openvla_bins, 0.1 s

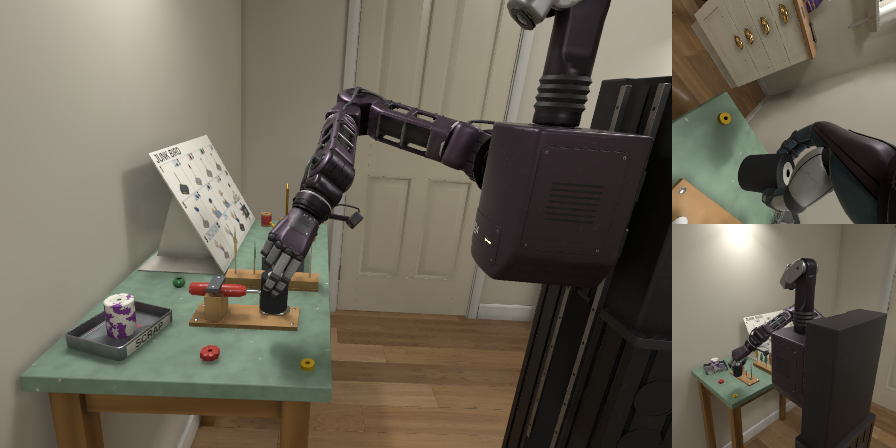R -96 90 631, -53 80 28, -7 29 -95, 38, tips 13 13 105, 20 64 105, 5 63 105, -8 34 49, -18 33 44. Base. Camera 400, 7 -95 -30

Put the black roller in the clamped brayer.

130 113 135 129 126 127 73 128 128 128 128 128 128 128 128 128 128 128 128 128 128 128 128 128 128
